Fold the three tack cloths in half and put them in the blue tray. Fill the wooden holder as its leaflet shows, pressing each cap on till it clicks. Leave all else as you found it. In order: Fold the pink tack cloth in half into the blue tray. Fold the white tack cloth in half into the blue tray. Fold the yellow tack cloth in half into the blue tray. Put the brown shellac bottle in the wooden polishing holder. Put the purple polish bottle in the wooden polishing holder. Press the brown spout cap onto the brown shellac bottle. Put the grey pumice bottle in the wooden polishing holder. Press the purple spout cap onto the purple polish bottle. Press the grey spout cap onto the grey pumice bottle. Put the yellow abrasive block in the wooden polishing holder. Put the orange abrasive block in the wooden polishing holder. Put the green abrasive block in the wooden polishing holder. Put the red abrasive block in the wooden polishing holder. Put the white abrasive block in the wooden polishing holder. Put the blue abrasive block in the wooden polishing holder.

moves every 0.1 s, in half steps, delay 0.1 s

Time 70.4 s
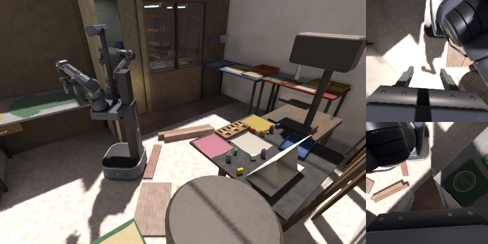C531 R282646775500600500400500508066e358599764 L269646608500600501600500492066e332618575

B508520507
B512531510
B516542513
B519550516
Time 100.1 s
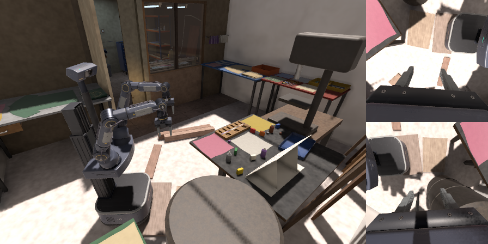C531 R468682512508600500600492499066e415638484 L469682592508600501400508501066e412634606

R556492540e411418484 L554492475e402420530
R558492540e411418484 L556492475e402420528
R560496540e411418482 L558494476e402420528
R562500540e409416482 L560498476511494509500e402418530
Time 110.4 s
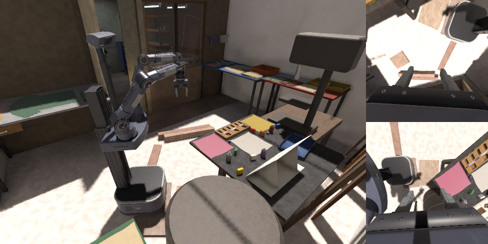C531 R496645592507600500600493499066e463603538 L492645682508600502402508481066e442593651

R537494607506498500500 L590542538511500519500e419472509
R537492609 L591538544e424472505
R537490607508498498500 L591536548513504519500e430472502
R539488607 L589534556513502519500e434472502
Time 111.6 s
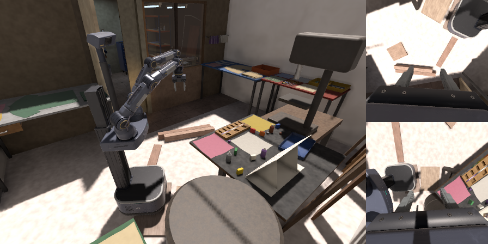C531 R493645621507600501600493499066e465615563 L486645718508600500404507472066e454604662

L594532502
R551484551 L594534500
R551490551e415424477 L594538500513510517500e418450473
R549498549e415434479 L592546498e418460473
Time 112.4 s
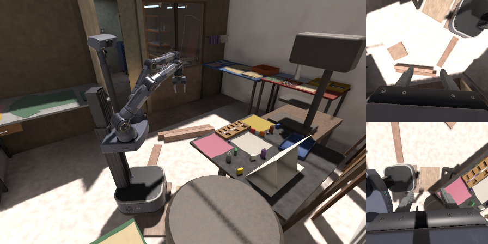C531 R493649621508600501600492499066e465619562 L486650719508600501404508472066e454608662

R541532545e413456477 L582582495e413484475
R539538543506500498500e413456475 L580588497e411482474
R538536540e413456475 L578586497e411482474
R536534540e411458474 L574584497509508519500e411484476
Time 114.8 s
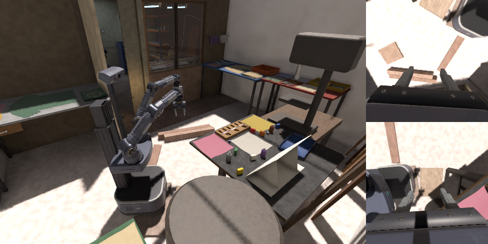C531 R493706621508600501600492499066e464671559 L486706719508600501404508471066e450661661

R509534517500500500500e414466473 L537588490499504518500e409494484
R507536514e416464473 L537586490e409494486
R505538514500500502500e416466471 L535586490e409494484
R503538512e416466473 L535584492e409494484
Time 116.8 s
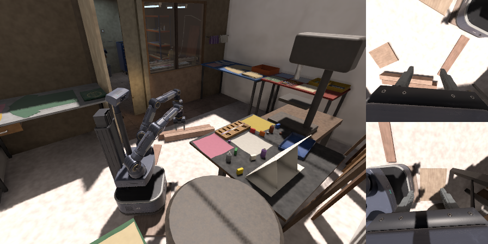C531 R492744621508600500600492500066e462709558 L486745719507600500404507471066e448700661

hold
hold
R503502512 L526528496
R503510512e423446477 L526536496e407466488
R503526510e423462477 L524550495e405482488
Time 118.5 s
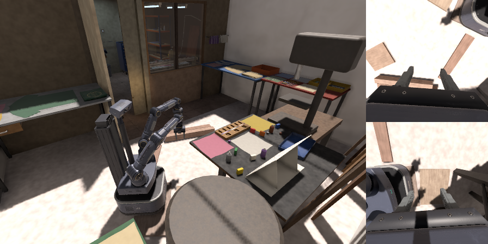C531 R492770621507600500600493500066e461732557 L486770719507600500404507472066e446723661

hold
hold
hold
B500505500
L518512499 B500518500
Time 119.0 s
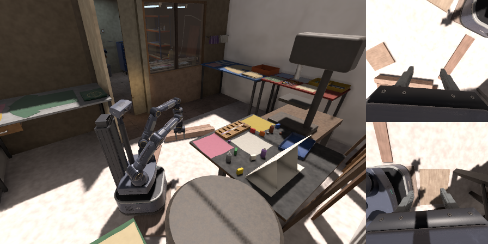C531 R492769621507600500600493500066e461732557 L486770719507600500405507471066e446723661

B500533500
B501540501
B501534501
B500519500
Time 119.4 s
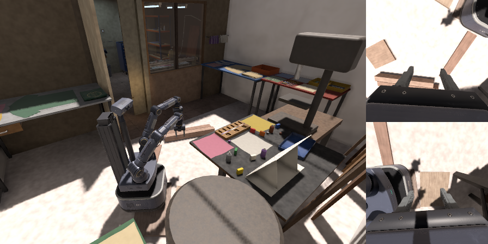C531 R492770632507600500600493500066e461732568 L486770730508600500405507471066e446724672

hold
L509496491
L502490498
R502502504 L500490506502500498500
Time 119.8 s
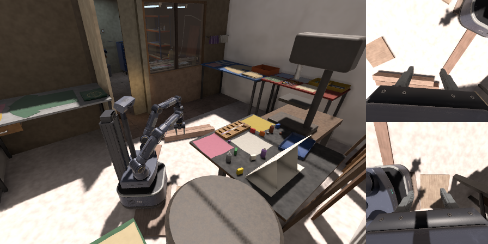C531 R492769638508600500600492500066e460731572 L487771735505600500404505471066e446723676

L501492510
L503496508
L508502506500500502500
hold
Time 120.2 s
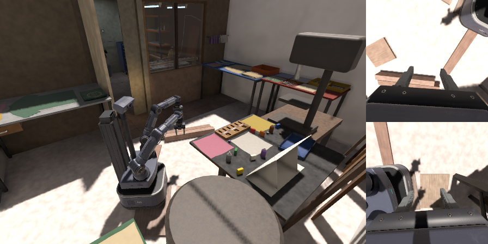C531 R492769637508600500600492500066e461731571 L486770735507600500404507471066e445723676

hold
hold
R504502498500500500500
hold
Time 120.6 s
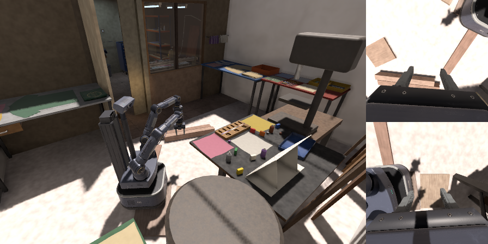C531 R493770636508600500600492500066e461731571 L486770735507600500405507471066e445723676

hold
R503500508
hold
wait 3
B500505500
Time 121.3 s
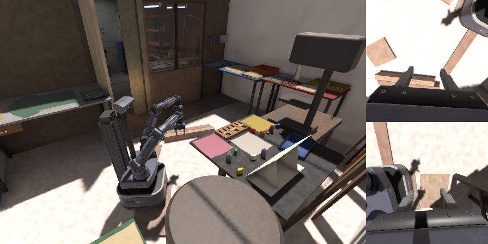C531 R493770636508600500600492500066e461731570 L486770735507600500404507471066e445723676

B501511501
B501511501
hold
L492476496502500498500
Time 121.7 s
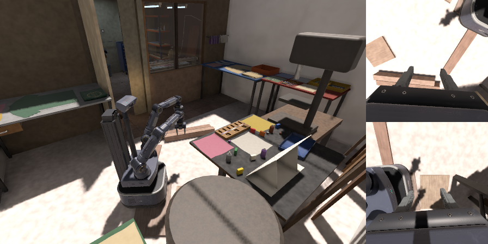C531 R494771642507600499600493500066e459729573 L488774741505600499404504471066e443722680

L479472489
R483488481 L477474481
R474482470 L474468468502500494500
hold
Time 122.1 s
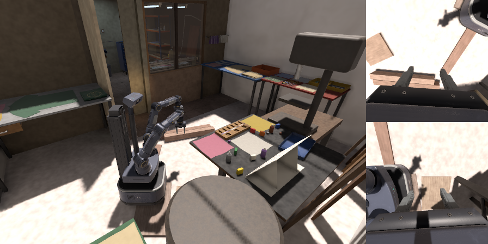C531 R493772647506600498600494498066e450722566 L486775748505600499405504470066e427715680

hold
R491524485 L523488451500508500500
R504540496492496507500 L539506460
L544512467496510502500
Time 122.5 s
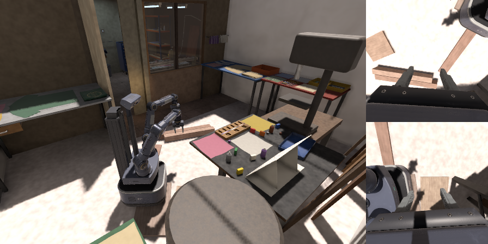C531 R488768642509600501600491500066e451721564 L478769744508600501406507468066e424715680

R506500500502500500500 L502506494498500502500 B502499502
L482494493
hold
hold
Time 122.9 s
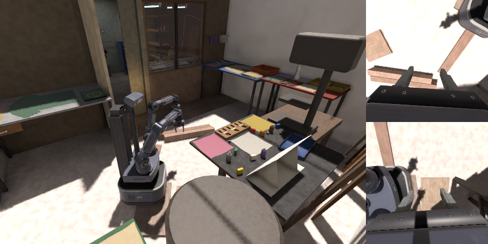C531 R491766647510599503599490498066e447720563 L478774750507600497406505466066e420715682

hold
R489548487 L539488454
L539492456
L533488454504508502500
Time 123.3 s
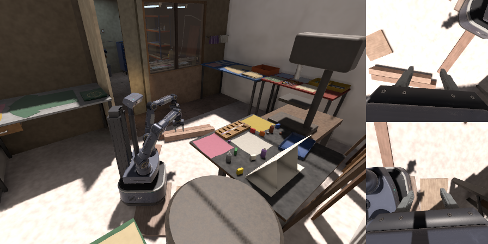C531 R490765645510599504599490498066e448719562 L476772748508600498406506465066e419714681

hold
L529486454
hold
hold
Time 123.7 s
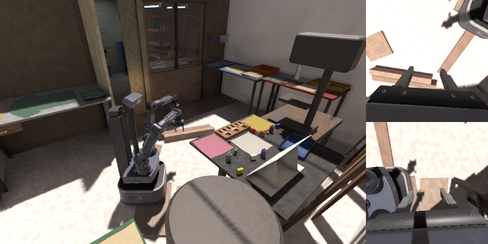C531 R490765645511599504599490498066e447719561 L476772748508600498406507466066e419714681

L529486456
hold
hold
L529486454
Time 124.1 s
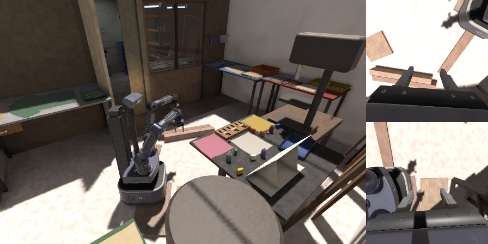C531 R490765645510599504599490498066e447719562 L477772747508600498406507466066e419714681

hold
L529486454504508502500
L529488456
hold
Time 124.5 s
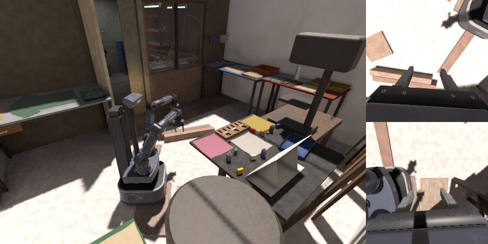C531 R490765645510599504599490498066e447719562 L477771747508600498406507467066e419714681

hold
R489534483492494505500 L531484452
R485540481490494507500 L533482450506506502500 B506494508
R485540481 L531482450 B512491518
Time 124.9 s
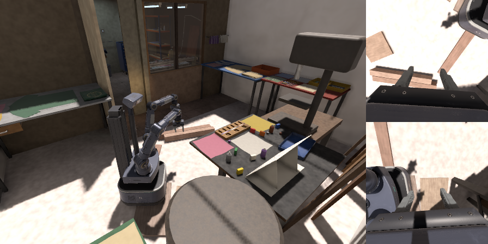C531 R490766645510599503599490499066e447719562 L477771746508600498406507467066e419714680

R487536481492496507500 L527484454506506502500 B515488523
R491534481
R491532483 L529488458
L529488460504506502500
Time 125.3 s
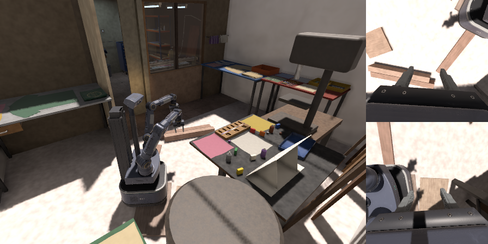C531 R490768647509600502600491505066e453720562 L474770748507600500408507462066e418714679

R491526485
hold
R493528484
R493528486492496505500
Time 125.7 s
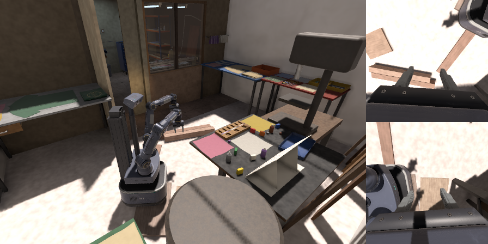C531 R489768646509600502600491504066e451719562 L475770747507600500407507464066e418714680

hold
hold
hold
hold
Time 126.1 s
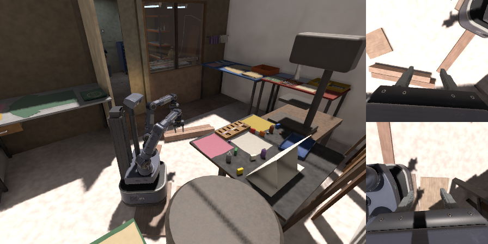C531 R490768646508600501600492504066e452720563 L475770747507600500407507463066e418714680

L524490463 B503500500
L524490463504504502500 B514499500
B530498501
B546496503
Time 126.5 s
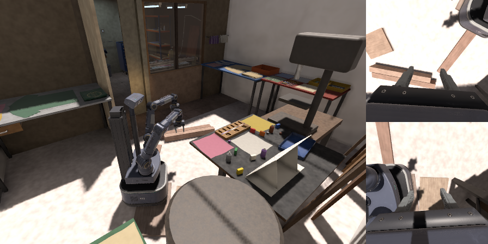C531 R494768647509600501600491504066e457720563 L479770748507600500407507463066e423714680

B559494503
B567491502
L517484453 B571492497
R441524480 B574487485
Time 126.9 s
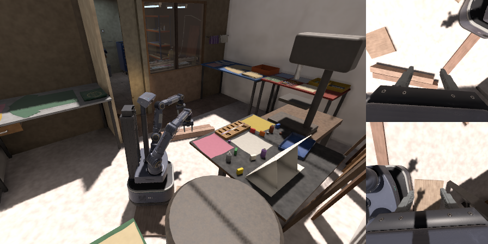C531 R517768652506600503600494505066e471719565 L497773752505600499409504459066e433714682

R428534460484490501500 L489464451510510499500e585520519 B563487489
R429534444 L491450457e595520518 B540494497
R424524433482486501500 L478438465514508497500e593518516 B519499503
R427514417 L462428466516504495500
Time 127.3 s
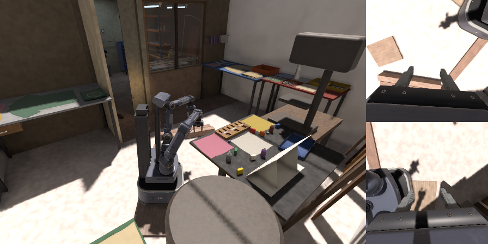C531 R539770651506600503600494502066e492718562 L525776747504600497407502463066e454714680

R427510413482488499500 L444418472517500491500
R435512412 L437424474515496491500
R443516418 L439436476
R449520425 L443446478512496497500
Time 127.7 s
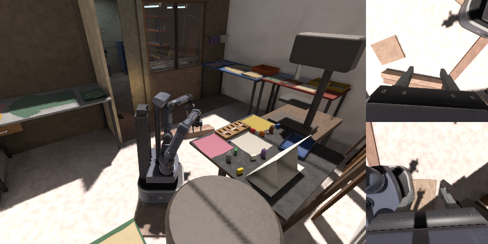C531 R535768647508600502600492503066e490716559 L521771747507600500407506463066e450714680

R450520429484490501500 L445446483
L449448485
L451448485514494499500
hold
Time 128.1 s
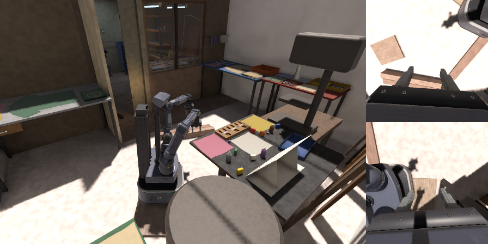C531 R534768646508600501600492504066e489716558 L519771747507600499407506464066e448714680

hold
R448528439 L468460468512500499500
R440534440484490505500 L483470451510504501500
R437536442484490507500 L494474441510506501500
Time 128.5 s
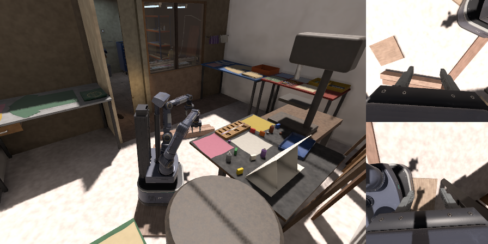C531 R532769646507600501600493504066e489716558 L521773744506600498406505467066e448714680

R437538442482492507500 L496476442510506501500
R438540440482492505500 L500480440508508500500
R440538440482490505500 L504482440506508500500
R440538440484490505500 L506484436506508500500
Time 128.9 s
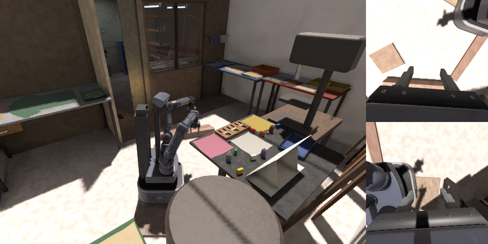C531 R528773647504600498600496504066e489716559 L527777735503600497403502476066e450714680

R440538440484492507500 L508486434504508500500
R442538440484492507500 L514488433504508500500e625510492
R441538442482490507500 L518492431502510502500
R441538442 L521490427502510502500
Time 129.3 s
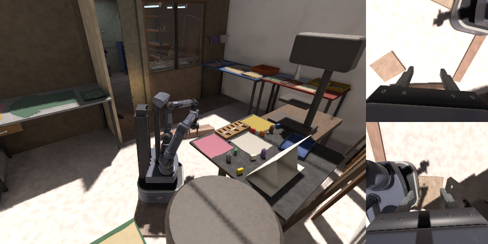C531 R525776647500600496600500504066e490716560 L533781727500600495401500484066e453714679

R441538442484492507500 L525490423502512500500
R441538442484492507500 L527492418502514500500
R443538442484490507500 L527494420500514500500
R450532441484490505500 L518488433500508500500
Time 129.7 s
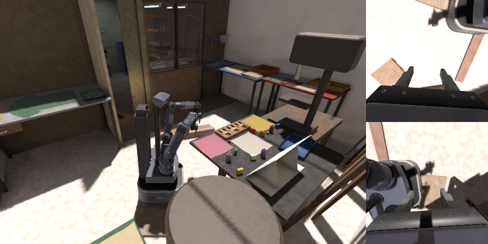C531 R521780647497600494600504505066e490717562 L539786717497600494400497495066e460714678

hold
R460522439486492501500 L500476460
hold
hold
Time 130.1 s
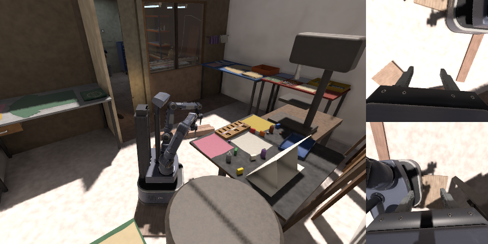C531 R520781647496600493600504505066e490717562 L540786715496600494400496496066e461714677

hold
hold
L498478462
L496480466
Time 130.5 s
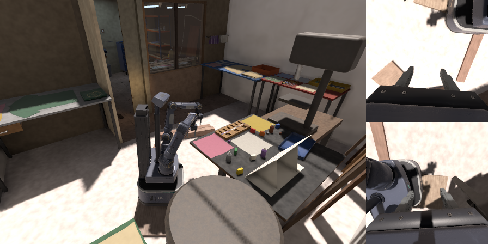C531 R520781647496600493600504504066e490717562 L540786715496600494400496496066e461714677

R460522439
hold
L498476462
hold
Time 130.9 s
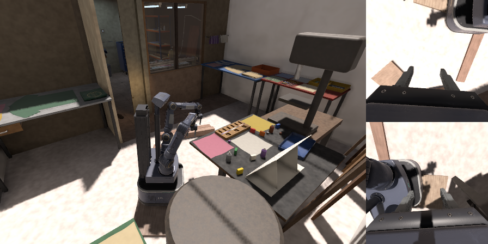C531 R520781647496600493600504504066e490717562 L540787716496600494400496496066e461714677

hold
hold
R462522440486492503500e514528597
R462522440486494503500e502524602
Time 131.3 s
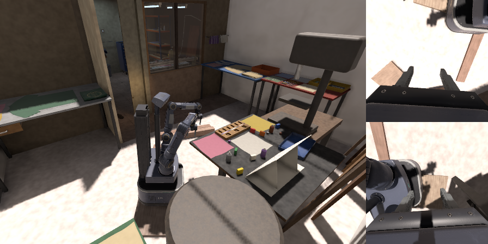C531 R520781647496600493600504504066e490717562 L539787716496600494400496496066e460714677

R460520439488494505500e498524604
Re500526602
R460520435488496505500e502528602
R460520435488498507500e502530604
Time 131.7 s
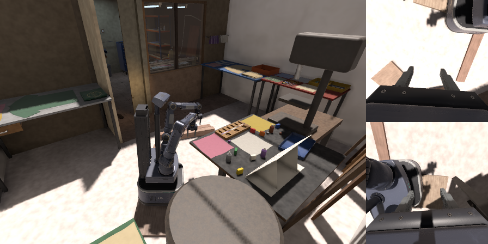C531 R520781647496600493600504505066e483714565 L539787716496600494400496496066e460713677

R462522436e508532603
hold
hold
hold
